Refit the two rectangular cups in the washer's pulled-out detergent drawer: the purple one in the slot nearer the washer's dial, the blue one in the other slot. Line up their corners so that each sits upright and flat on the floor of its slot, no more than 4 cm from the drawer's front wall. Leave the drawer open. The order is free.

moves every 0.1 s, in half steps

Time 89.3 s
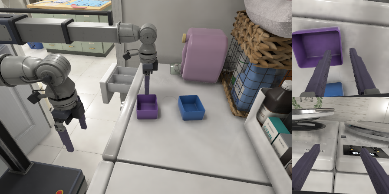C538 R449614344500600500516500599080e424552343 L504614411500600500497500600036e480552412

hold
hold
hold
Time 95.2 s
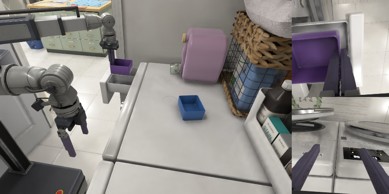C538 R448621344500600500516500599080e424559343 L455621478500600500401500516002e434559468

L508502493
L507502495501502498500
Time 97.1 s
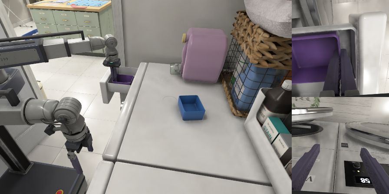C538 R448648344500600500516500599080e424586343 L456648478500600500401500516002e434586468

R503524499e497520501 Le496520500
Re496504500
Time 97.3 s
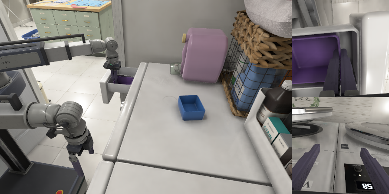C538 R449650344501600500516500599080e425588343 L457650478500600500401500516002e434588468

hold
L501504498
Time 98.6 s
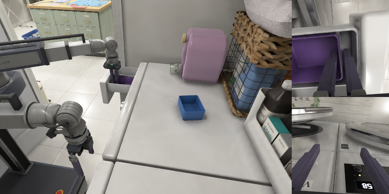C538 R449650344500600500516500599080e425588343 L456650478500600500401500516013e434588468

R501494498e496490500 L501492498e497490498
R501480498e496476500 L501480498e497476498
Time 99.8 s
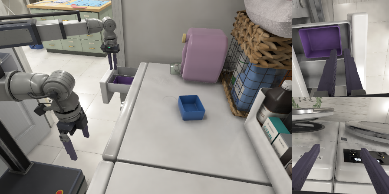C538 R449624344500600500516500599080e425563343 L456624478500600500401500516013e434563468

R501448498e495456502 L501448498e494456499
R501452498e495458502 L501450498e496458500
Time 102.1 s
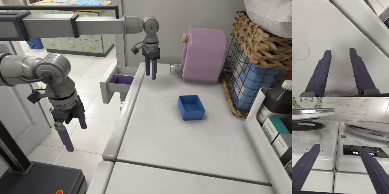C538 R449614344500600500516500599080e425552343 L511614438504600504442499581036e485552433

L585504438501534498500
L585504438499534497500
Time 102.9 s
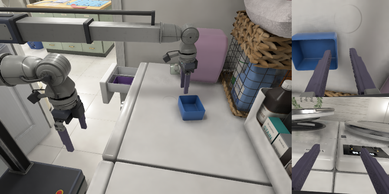C538 R449614344500600500516500599080e424552343 L547614412508600501488500599036e518552412

L523504483501510498500
hold
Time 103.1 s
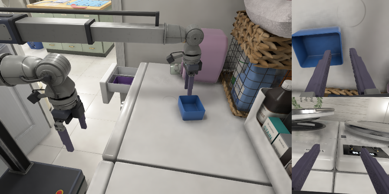C538 R449614344500600500516500599080e424552343 L549614410509600501493499600036e520552410

hold
L503506499
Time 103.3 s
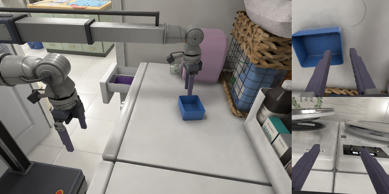C538 R449614344500600500516500599080e424552343 L549614409509600501493500600036e520552410

hold
hold
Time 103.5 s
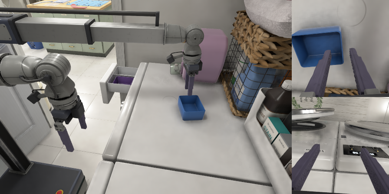C538 R449614344500600500516500599080e424552343 L550614409509600501493500600036e520552410

R503508499 L501510498
R503522499e496518500 L501522498e495518502
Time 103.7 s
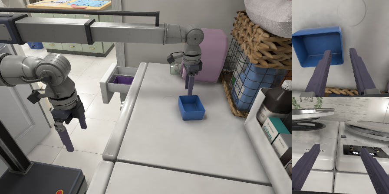C538 R449614344500600500516500599080e424552343 L549614409509600501493500600036e520552410

R503538499e496534500 L503540499e496534503
R501550498e496542500 L503552499e498542503
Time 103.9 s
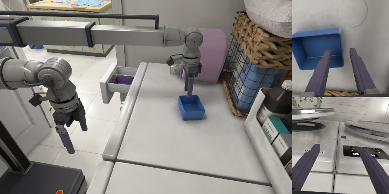C538 R449618344500600500516500599080e425556343 L549617409509600501493500600036e520556410

R501554498e496544500 L503556499e496544503
R502550501e496544500 L503552499e496544503
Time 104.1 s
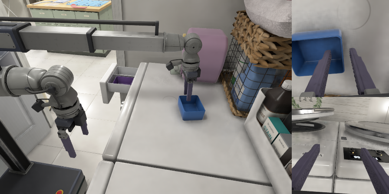C538 R449623344500600500516500599080e424561343 L550622409509600501493500600036e520561410

R502538501e497534501 L503540499e495534502
R503520499e497516501 L500522500e495516502
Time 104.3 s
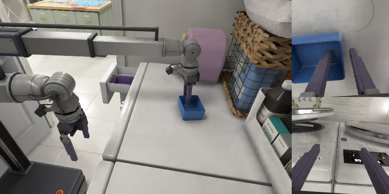C538 R449627344500600500516500599080e424565343 L550627409509600501493500600036e520565410

hold
hold
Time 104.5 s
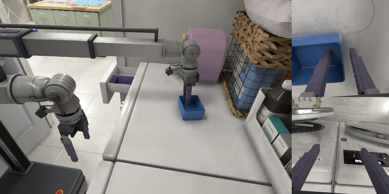C538 R449627344500600500516500599080e424565343 L549627409509600501493500600036e520565410

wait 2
L503506499500500500464
hold
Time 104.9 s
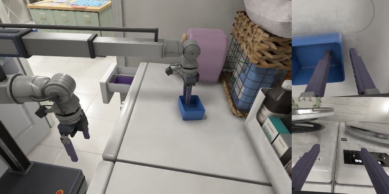C538 R449627344500600500516500599080e424565343 L549627409509600501493500600036e520565410

hold
hold
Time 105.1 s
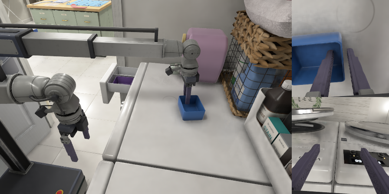C538 R449627344500600500516500599080e424565343 L549627409509600501493500600022e520565410

hold
hold
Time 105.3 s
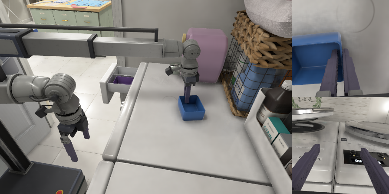C538 R449627344500600500516500599080e424565343 L549627409509600501493500600004e520565410

hold
hold
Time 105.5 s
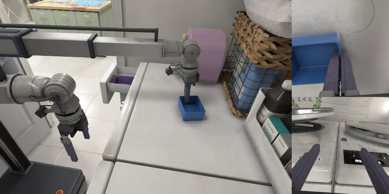C538 R449627344500600500516500599080e424565343 L549627409509600501493500600002e520565410

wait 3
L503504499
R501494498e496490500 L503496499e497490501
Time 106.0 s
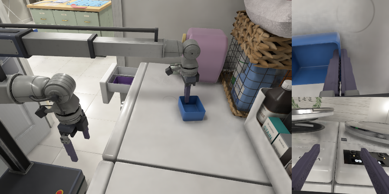C538 R449627344500600500516500599080e424565343 L549627409509600501492500600002e520565410

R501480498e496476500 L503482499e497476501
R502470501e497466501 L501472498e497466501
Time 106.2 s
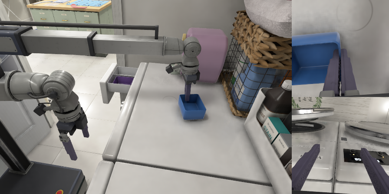C538 R449624344500600500516500599080e424563343 L550624410509600501493500600002e520563410

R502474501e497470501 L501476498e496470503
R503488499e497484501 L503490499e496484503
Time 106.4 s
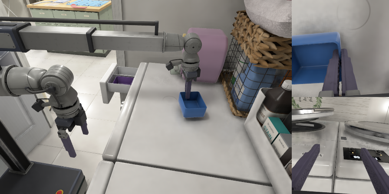C538 R448621344500600500516500599080e424560343 L549621409509600501493500600004e520560410

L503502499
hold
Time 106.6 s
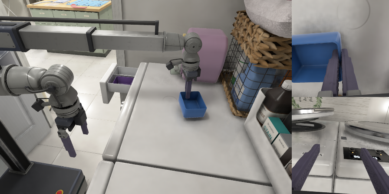C538 R449621344500600500516500599080e425559343 L550621409509600501493500600005e520559410

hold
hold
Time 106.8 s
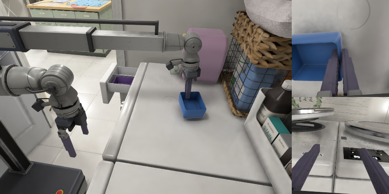C538 R449621344500600500516500599080e425559343 L549621409509600501493500600007e520559410

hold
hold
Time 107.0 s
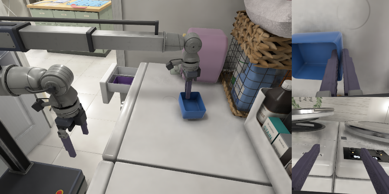C538 R449621344500600500516500599080e424559343 L549621409509600501493500600008e520559410

hold
hold
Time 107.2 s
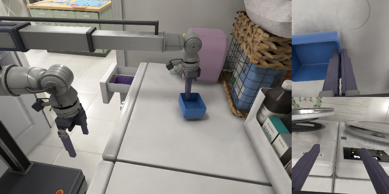C538 R449621344500600500516500599080e425559343 L549621409509600501493500600003e520559410

hold
L483504518500492500500
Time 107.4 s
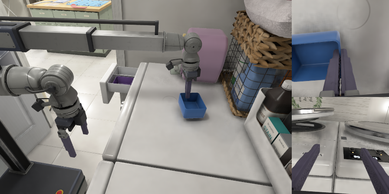C538 R449621344500600500516500599080e425559343 L549621410509600501492500600002e520559410

L463504541500484500500
L445504561500476500500
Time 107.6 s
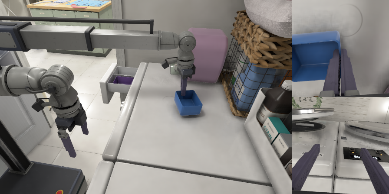C538 R449621344500600500516500599080e425559343 L544621415509600502484500599002e515559414

L435504571499470502500
L428504574499468502500
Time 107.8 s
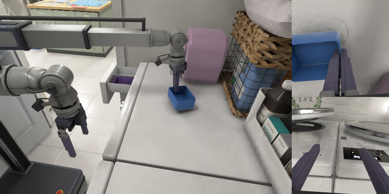C538 R449621344500600500516500599080e424559343 L536621424509600502473500596002e508559420

L430504575500470500500
L430504575500468500500
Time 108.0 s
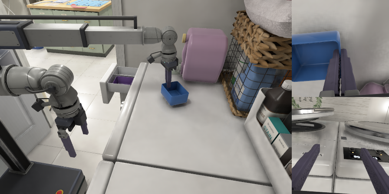C538 R449621344500600500516500599080e424559343 L528621432509600503462500592002e501559427

L429504577502468501500
L427504576502468501500
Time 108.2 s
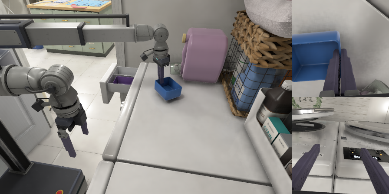C538 R449621344500600500516500599080e425559343 L520621440508600505451500587002e493559433

L428504574500468500500
L430504575500468500500
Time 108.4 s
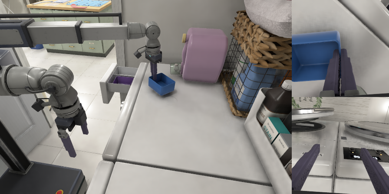C538 R449621344500600500516500599080e425559343 L512621449508600505440500580002e485559440

L430504575502470501500
L430504575502470501500
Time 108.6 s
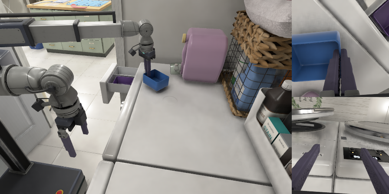C538 R449621344500600500516500599080e425559343 L504621457507600507431500573002e478559447

L428504574500468500500
L427504576500468500500
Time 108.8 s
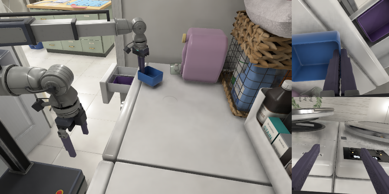C538 R449621344500600500516500599080e425559343 L496621465507600507423500564002e470559453

L427504576502468501500
L430504575502468501500
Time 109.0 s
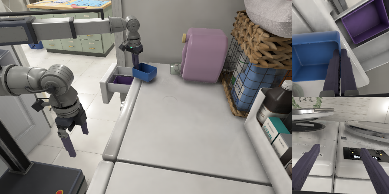C538 R449621344500600500516500599080e425559343 L488621474505599508416500554002e463559460

L430504575502468501500
L428502574502470501500
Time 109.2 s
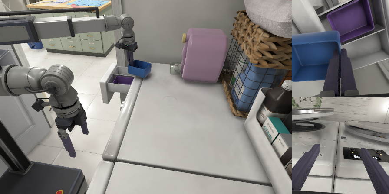C538 R449621344500600500516500599080e425559343 L480621482504599509410500543002e456559466

L428502574502470501500
L427502576500468500500
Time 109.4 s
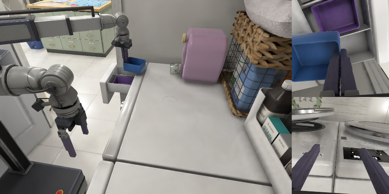C538 R449621344500600500516500599080e425559343 L472621491503599510406500533002e450559472

L431502574500468500500
L445502556502476501500
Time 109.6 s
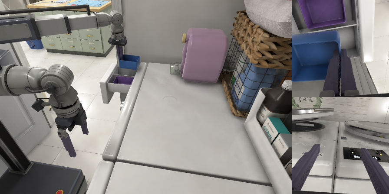C538 R449621344500600500516500599080e425559343 L464621499502599510402500522002e443559479

R501504498 L465502538502484501500
L483502518
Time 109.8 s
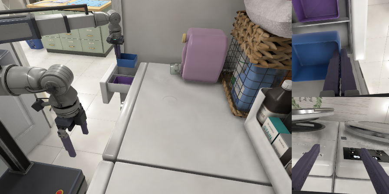C538 R449621344500600500516500599080e425559343 L461621502501599511401500517002e439559482

hold
hold
hold
